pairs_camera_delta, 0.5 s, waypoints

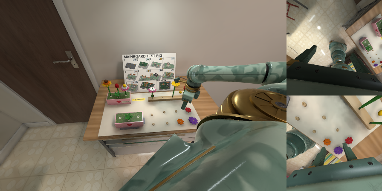R 245 49 594, 2 70 72, 51 -62 59, 54. L -405 41 186, 0 69 73, 76 -48 45, 110. Base. Camera 608, 0 -69 -73

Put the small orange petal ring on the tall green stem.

R: position x=-6 y=+87 z=+22 rotation rx=+0.2 ry=+1.0 rz=+2.5 | L: position x=-1 y=+0 z=+0 | base forward=+0 left=+0 turn_left=+0.0
